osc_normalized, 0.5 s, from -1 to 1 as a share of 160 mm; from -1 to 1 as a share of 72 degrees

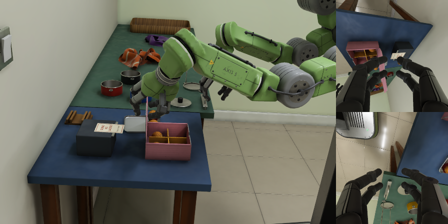R 416 -216 111, 3 -22 -97, 99 11 1, 43, tips 18 -30 147, 18 29 146, -18 30 147, -18 -30 147. L 717 143 223, 27 -54 -80, 96 5 29, 20, tips 18 18 147, 18 -18 147, -18 -18 147, -18 18 147. Base. Camera 821 1095 652, -16 -90 -42, -99 15 5

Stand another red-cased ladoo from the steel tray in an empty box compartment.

[0.561, 0.011, -0.057, 0.101, -0.008, 0.044, 0.02, 0.000, -0.038, 0.000, 0.000, 0.031, 0.000, 0.000, 0.038, 0.000, 0.000, -0.038, 0.000, 0.003, 0.001, -0.002, 0.000, 0.000, 0.000, 0.68, 0.000, 0.000, 0.000, 0.000, 0.000, 0.000, 0.000, 0.000, 0.000, 0.000, 0.000, 0.000, -0.002, 0.002, 0.000]
